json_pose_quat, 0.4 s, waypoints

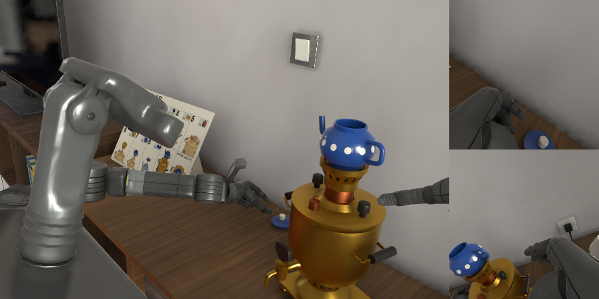R 496 -263 405, 24 84 -48, 95 -31 -7, 96, tips 15 -12 123, 21 106 124, 4 106 125, -13 107 122, -28 104 102. L 755 226 64, 61 -54 -58, -66 -75 1, 33, tips 15 -14 124, 15 -80 125, 6 -44 75, -10 -40 66, -22 -39 60. Camera -2 -432 652, 61 69 -39, 76 -65 4
{"right": {"position": [0.496, -0.263, 0.405], "rotation": [0.323, -0.708, -0.489, -0.394], "gripper": 0.096, "thumb": [0.015, -0.012, 0.123], "index": [0.021, 0.106, 0.124], "middle": [0.004, 0.106, 0.125], "ring": [-0.013, 0.107, 0.122], "little": [-0.028, 0.104, 0.102]}, "left": {"position": [0.755, 0.226, 0.064], "rotation": [0.163, 0.833, -0.314, 0.426], "gripper": 0.033, "thumb": [0.015, -0.014, 0.124], "index": [0.015, -0.080, 0.125], "middle": [0.006, -0.044, 0.075], "ring": [-0.010, -0.040, 0.066], "little": [-0.022, -0.039, 0.060]}}

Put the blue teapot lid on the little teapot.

{"right": {"position": [0.495, -0.263, 0.405]}, "left": {"position": [0.760, 0.224, 0.055], "rotation": [0.158, 0.834, -0.303, 0.433], "gripper": 0.034, "thumb": [0.015, -0.014, 0.125], "middle": [0.006, -0.044, 0.074], "little": [-0.021, -0.039, 0.060]}}
